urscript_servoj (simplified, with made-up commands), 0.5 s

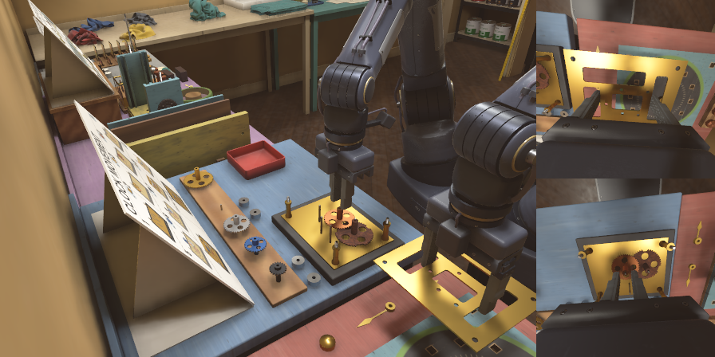R joints -45 32 -24 98 -7 61 27, 429 -55 83, 0 0 -100, -1 100 0, 20. L joints -44 22 -45 101 -5 63 4, 431 209 104, 0 0 -100, -1 100 0, 88. Torso joints 453. Base. Camera 835 442 553, -38 -74 -55, -87 48 -5
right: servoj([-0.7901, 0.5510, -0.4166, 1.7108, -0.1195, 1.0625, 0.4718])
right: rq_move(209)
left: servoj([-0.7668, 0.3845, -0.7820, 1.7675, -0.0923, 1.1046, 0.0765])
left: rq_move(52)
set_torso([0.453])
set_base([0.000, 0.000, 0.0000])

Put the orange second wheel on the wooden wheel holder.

right: servoj([-0.7676, 0.5885, -0.4114, 1.7450, -0.1144, 0.9890, 0.4651])
left: servoj([-0.7682, 0.3827, -0.7823, 1.7661, -0.0930, 1.1076, 0.0773])
left: rq_move(75)
set_base([0.000, 0.000, -0.0005])
